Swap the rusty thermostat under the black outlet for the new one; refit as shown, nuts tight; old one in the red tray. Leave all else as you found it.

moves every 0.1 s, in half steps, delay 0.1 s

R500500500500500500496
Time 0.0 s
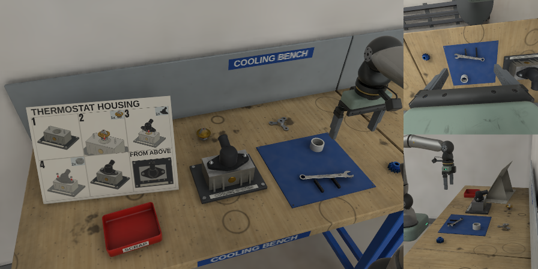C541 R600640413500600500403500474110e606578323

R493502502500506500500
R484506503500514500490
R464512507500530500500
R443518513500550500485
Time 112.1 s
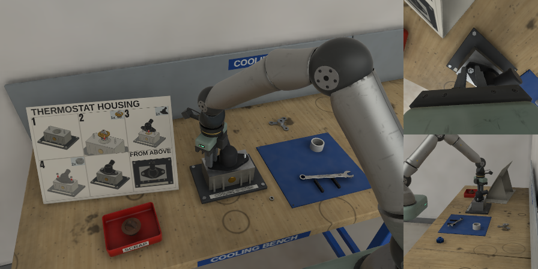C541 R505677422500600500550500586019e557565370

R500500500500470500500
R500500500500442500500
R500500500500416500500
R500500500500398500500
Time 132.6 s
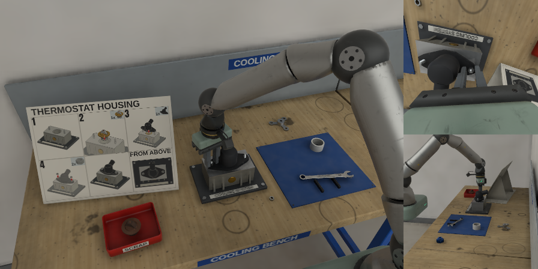C541 R505677422500600501428500430019e574570388

R500500500500388500500
R498500499501388498500
R500500500501388498500e523524533
R500500500500388500500
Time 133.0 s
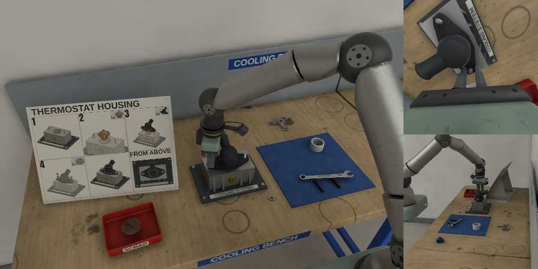C541 R505677422500600500506500400019e579574394

R502502501500390500500
R498502499500390500500
R500500500500388500500
R502500501500392500500e522532528
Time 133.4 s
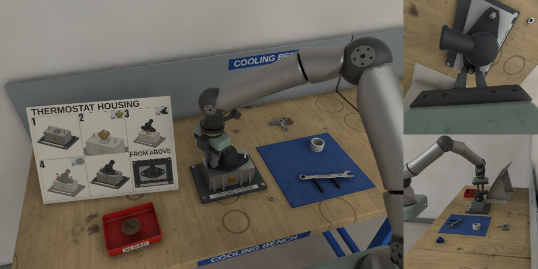C541 R505677422500600500579500439019e584580400

R500500500500408500500
R500500500500428500481
R501500498500460500500
R501500498500488500500
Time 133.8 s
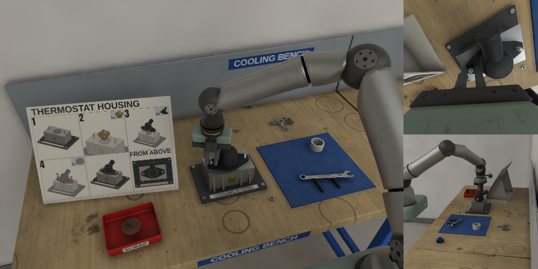C541 R505677422500600500600500498012e587584404

hold
R500502500500506500500
R500502500500530500500
R500502500500558500500
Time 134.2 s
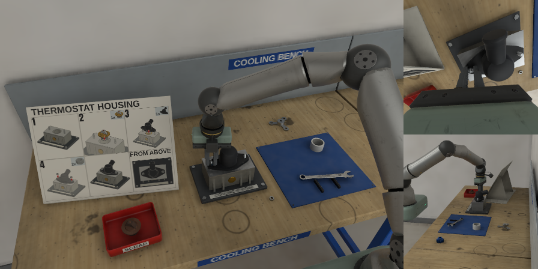C541 R505677422500600500600500496012e587584403

R500502500500584500500e489480484
R500502500500604500500
R500502500500612500500
R500502500500612500500
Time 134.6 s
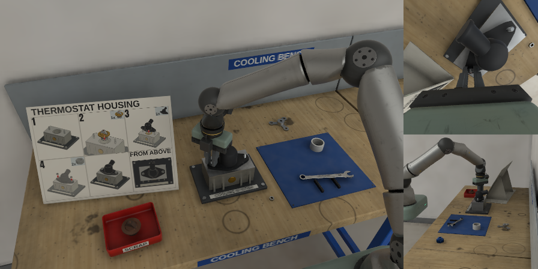C541 R505677422499600500574500433012e583578399

R500502500500612500500e479476474
R500502500500612500500
R500502500500612500500
R500502500500614500500
